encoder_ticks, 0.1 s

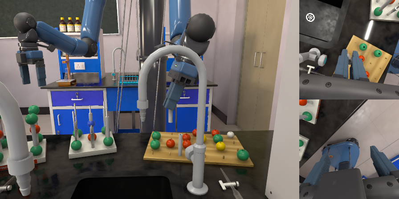R joints 5 11 103 0 -113 1, 487 -251 1002, 0 0 -100, -10 -99 0, 94. L joints 25 11 94 22 -101 103, 506 328 975, 20 -30 -93, -83 -55 0, 11. Torso joints 820. Base. Camera 1067 521 1135, -88 -40 -24, -41 91 -1
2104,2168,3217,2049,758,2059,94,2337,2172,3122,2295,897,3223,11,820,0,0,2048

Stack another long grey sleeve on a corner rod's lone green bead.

2104,2168,3217,2049,758,2059,94,2261,2171,3158,2294,891,3305,8,820,0,0,2048
